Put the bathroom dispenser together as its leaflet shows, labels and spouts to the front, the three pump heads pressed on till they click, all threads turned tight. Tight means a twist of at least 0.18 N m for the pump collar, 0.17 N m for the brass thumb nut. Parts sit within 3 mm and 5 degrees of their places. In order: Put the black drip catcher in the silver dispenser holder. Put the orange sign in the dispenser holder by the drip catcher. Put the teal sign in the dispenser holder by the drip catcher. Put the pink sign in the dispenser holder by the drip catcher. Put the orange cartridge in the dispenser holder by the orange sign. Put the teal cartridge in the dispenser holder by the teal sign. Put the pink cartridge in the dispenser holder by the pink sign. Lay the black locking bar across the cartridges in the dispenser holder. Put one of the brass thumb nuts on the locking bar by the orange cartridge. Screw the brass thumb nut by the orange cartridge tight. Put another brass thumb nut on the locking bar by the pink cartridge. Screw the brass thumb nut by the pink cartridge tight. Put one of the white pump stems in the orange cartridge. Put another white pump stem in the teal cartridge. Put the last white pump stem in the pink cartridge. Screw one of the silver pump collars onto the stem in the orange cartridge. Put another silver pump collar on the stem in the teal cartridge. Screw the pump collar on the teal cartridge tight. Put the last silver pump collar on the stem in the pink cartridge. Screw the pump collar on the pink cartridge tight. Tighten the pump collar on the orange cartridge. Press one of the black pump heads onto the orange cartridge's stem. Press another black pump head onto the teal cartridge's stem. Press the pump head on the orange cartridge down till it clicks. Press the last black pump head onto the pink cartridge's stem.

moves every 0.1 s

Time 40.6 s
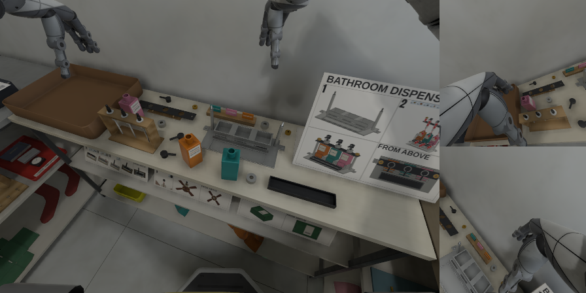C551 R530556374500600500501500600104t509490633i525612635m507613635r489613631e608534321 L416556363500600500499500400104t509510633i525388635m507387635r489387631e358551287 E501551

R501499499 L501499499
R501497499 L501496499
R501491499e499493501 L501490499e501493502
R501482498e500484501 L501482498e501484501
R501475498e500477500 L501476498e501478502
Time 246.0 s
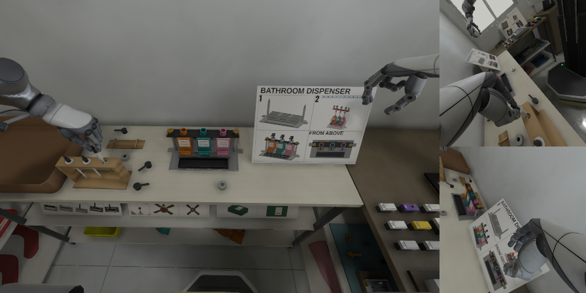C551 R605580353500600500444500583036t514524634i526577636m507577635r489543571e649515251 L403612342500600501400500502000t517461634i517439636m507452568r489455561e350534268 E501551

L500459499t501486495r500499499
L501464500499499500500t501486495
L509472505499496500500t501486495
L519481510500491500500t501486496e503495507
L531487517500485500500t501486496e505497514
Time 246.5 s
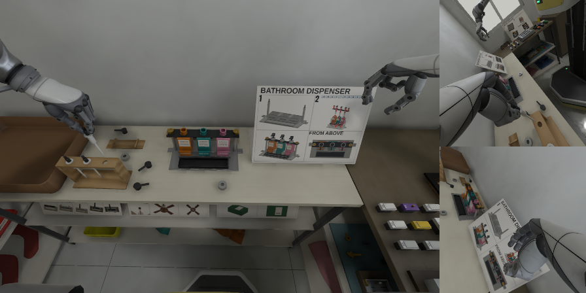C551 R605580353500600500444500583036t514524634i526577636m507577635r489543571e649515252 L406596343500600500400500498000t517461634i517439636m507451568r489454560e351528267 E501551

L540492522500481500500t501486496
L544496524500478499500t501486495
L544499524501478499500t501486495
L544500524501478500500t501486495
L545500524502478500500t501486495
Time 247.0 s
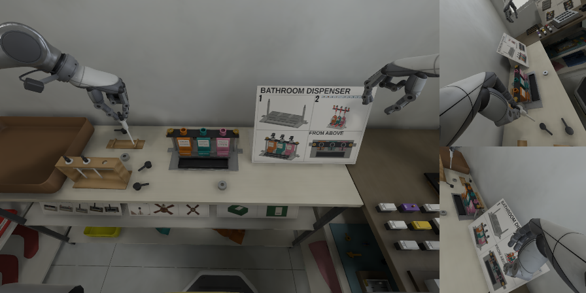C551 R605580353500600500444500583036t514524634i526577636m507577635r489543571e649515251 L427593356499600498408499462000t517461634i517439636m507451568r489454560e355530279 E501551

L546499524502478499500t501486495
L546499524502478499500t501487496
L545501525502478500500t501487496
L544502524502478500500t501486496e526514540
L539503521502480499500t501486495
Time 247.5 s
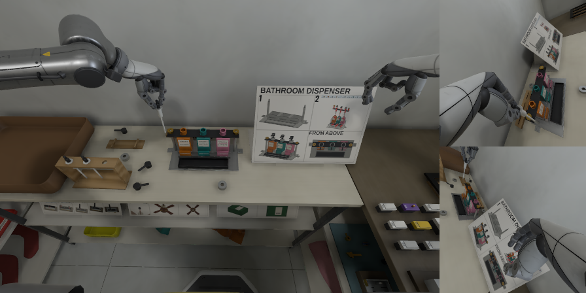C551 R605580353500600500444500583036t514524634i526577636m507577635r489543571e649515251 L453594371500600499433499425000t517461634i517439636m507451568r489454560e366536299 E501551

L532505517502484499500t501486495
L523506512501488500500
L514506507501492500500t501486496
L506504503t501486496
Lt501486496
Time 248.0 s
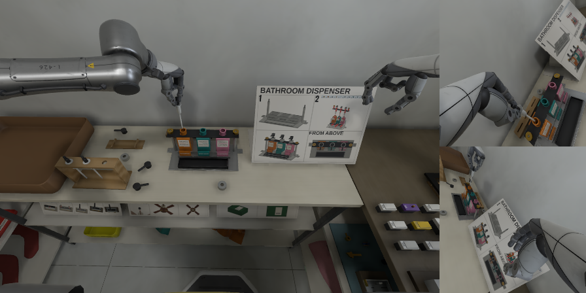C551 R605581353500600500444500583036t514524634i526577636m507577635r489543571e649515251 L464596377500600500449500414000t517461634i517439636m507451568r489454560e374542309 E501551

Lt501486495
hold
hold
Lt501486495
Lt501486496
